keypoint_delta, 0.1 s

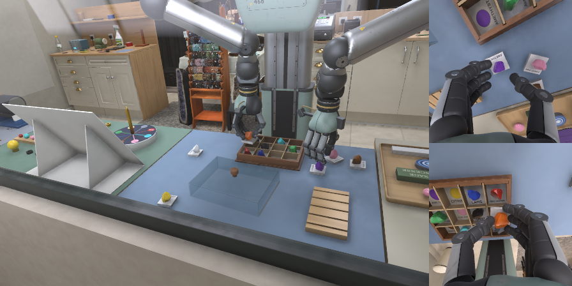R 83 427 895, -2 100 4, -92 -3 39, 22, tips 0 -19 145, 23 13 145, 0 21 148, -23 13 145. L 291 446 746, -1 100 1, 81 1 58, 33, tips 0 26 145, 23 -24 146, 0 -25 147, -23 -24 146. Base. Camera 1310, -4 45 89, 100 9 0

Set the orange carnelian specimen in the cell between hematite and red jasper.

R509506503489499509514500491t500506498i500501500m500490497r500501500 L500500500503500503496500498t500499500i500501500m500500500r500500500 B500500500
